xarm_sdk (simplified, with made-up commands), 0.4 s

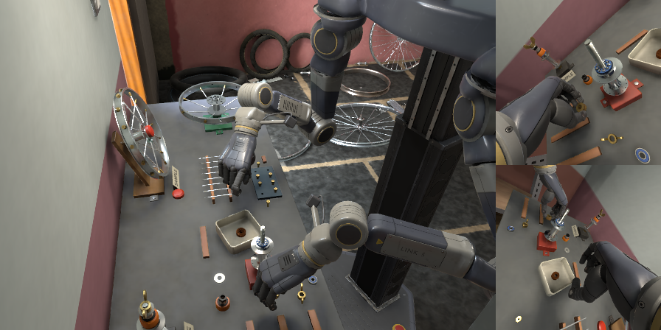R 413 -116 956, 13 11 -99, 76 63 17, 19, tips 16 23 106, 17 71 107, 6 43 74, -10 40 66, -21 39 59. L 473 132 896, 3 -1 -100, -94 35 -4, 16, tips 15 -31 124, 21 -63 125, 4 -62 125, -12 -58 122, -28 -60 109. Base. Camera 749 489 1617, -39 -66 -64, -86 51 0
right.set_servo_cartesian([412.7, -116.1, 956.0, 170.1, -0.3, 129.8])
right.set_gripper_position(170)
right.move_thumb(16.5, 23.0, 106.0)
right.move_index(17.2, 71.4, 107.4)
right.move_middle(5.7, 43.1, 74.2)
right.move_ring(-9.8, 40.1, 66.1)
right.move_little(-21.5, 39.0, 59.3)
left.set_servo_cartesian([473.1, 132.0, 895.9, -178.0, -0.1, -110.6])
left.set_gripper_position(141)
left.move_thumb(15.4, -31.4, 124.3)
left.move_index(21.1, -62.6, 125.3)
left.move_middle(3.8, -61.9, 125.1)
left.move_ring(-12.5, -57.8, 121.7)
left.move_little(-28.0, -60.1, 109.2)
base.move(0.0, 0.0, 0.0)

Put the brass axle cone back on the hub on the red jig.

right.move_thumb(16.5, 23.8, 106.1)
right.move_index(16.8, 71.9, 107.3)
right.move_middle(5.7, 43.1, 74.3)
right.move_ring(-9.8, 40.1, 66.2)
right.move_little(-21.3, 39.0, 59.4)
left.set_servo_cartesian([465.3, 103.8, 991.6, -178.0, -0.2, -123.6])
left.set_gripper_position(5)
left.move_thumb(16.2, -36.7, 123.1)
left.move_index(20.5, -57.8, 123.9)
left.move_middle(4.1, -60.6, 124.7)
left.move_ring(-12.5, -58.2, 121.7)
left.move_little(-27.9, -60.0, 109.2)
